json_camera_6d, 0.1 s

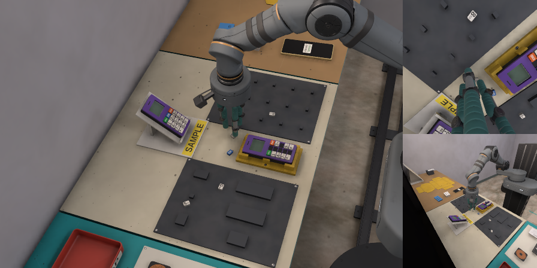R 88 -23 1353, 9 59 80, 94 22 -27, 29. Camera 1830, -7 -65 -76
{"arm": {"position": [0.088, -0.023, 1.353], "rotation": [0.333, -0.777, 0.534, 0.939, 0.220, -0.266], "gripper": 0.029}}

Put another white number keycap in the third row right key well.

{"arm": {"position": [0.093, -0.020, 1.344], "rotation": [0.465, -0.738, 0.488, 0.875, 0.300, -0.380], "gripper": 0.029}}
